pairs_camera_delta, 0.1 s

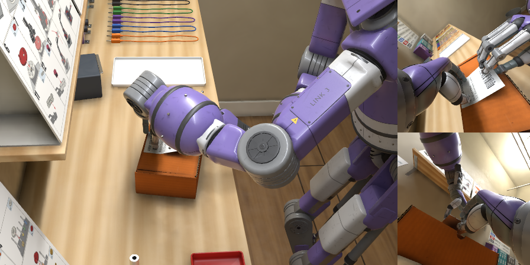R -17 5 1306, -96 16 25, -28 -78 -56, 15, tips 15 31 125, 21 61 125, 4 62 125, -13 62 122. L -97 11 1322, -5 78 62, 0 62 -78, 35, tips 13 -21 124, 21 -71 125, 4 -71 125, -13 -72 122. Base. Camera 909, 4 -78 -62

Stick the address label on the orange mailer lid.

R: position x=+6 y=-1 z=-2 rotation rx=+0.0 ry=+0.1 rz=-0.2 grip=-1 thumb thumb_x=-2 thumb_y=+1 thumb_z=+0 index index_x=+0 index_y=-1 index_z=+0 middle middle_x=+0 middle_y=-1 middle_z=+0 ring ring_x=+0 ring_y=+0 ring_z=+0 | L: position x=+0 y=+14 z=+3 rotation rx=-1.6 ry=+0.1 rz=-0.5 grip=-13 thumb thumb_x=+2 thumb_y=-11 thumb_z=-1 index index_x=+0 index_y=+6 index_z=-1 middle middle_x=+0 middle_y=+3 middle_z=+0 ring ring_x=+0 ring_y=+0 ring_z=+0 | base forward=+0 left=+0 turn_left=+0.0
